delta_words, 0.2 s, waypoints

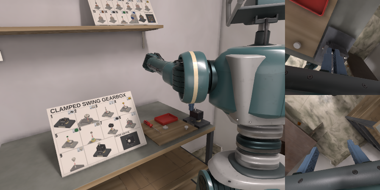R 619 352 913, 0 100 -1, -100 0 3, 70. L 288 432 1022, 0 100 1, 72 -1 70, 6. Base. Camera 530, -2 30 95, 100 6 0

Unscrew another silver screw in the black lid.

R right 0 L right 1 up 2 ccw 27 open 1 B500500500
